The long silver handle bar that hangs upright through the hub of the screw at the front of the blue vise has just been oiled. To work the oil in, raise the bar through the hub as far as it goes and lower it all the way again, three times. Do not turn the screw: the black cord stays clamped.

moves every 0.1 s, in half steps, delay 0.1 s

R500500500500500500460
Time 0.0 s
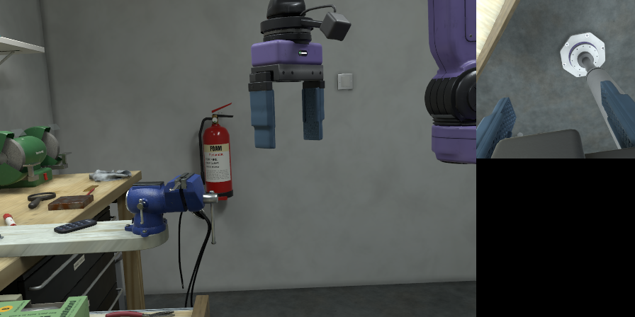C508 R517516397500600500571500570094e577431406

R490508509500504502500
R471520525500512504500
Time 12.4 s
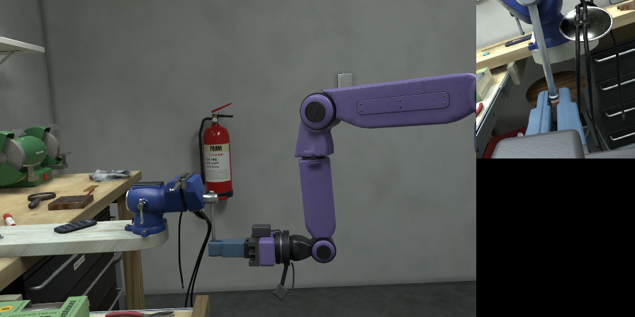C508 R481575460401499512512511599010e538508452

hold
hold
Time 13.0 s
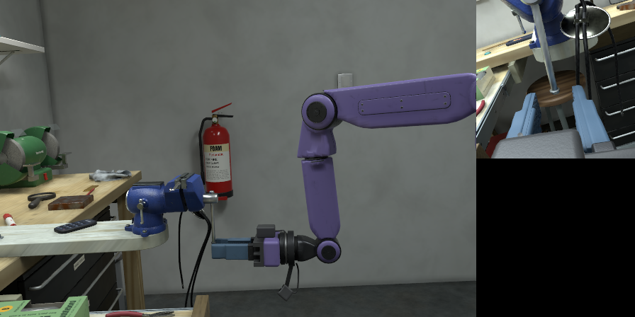C508 R484575459401499512512511599037e539508452

R585500490
R585500490
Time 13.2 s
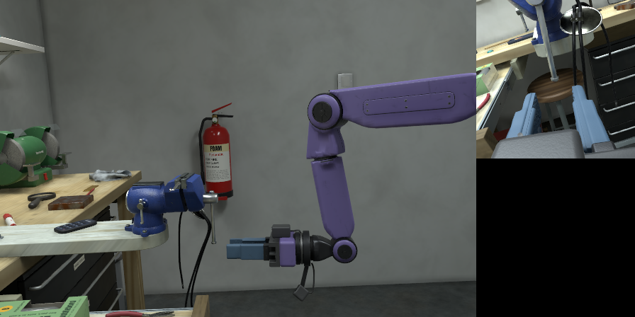C508 R493575458401500512512511599037e542508455

R573500490500500500500
R552500493e525508525
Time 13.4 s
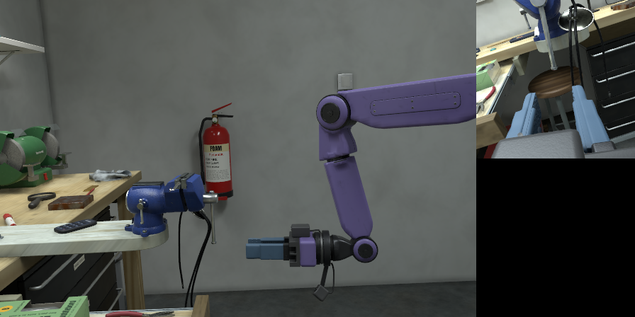C508 R502575457401500512512511599037e547509458

R532500496
hold
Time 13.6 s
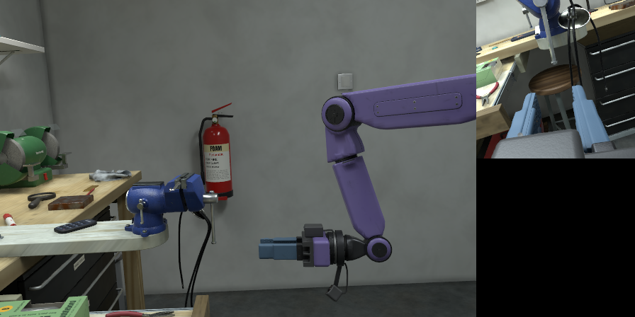C508 R507575456401500512512511599037e550510460

hold
hold
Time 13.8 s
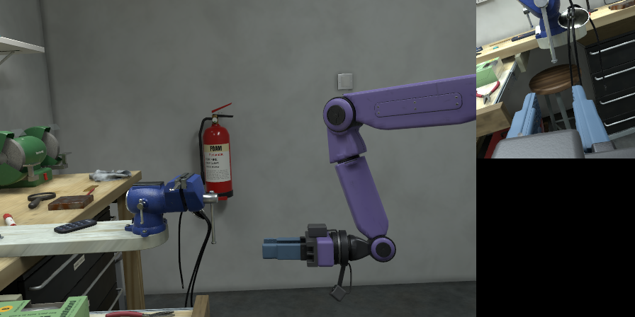C508 R508575456401500512512511599037e551510461

hold
hold
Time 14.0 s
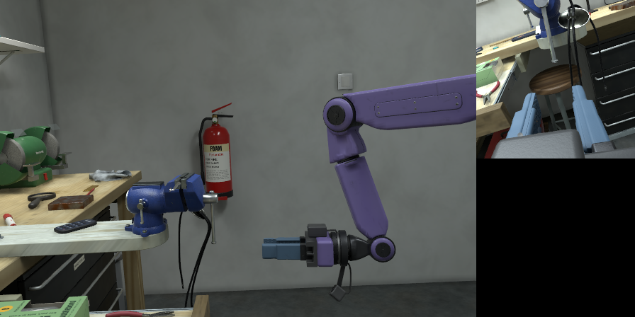C508 R508575456401500512512511599037e551510461

hold
hold
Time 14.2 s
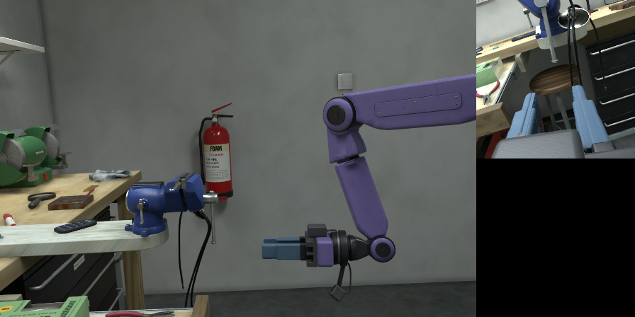C508 R508575456401500512512511599037e551510461

hold
hold
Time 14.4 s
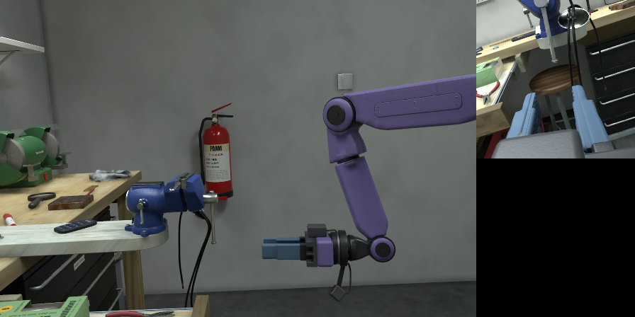C508 R508575456401500512512511599037e551510461

done
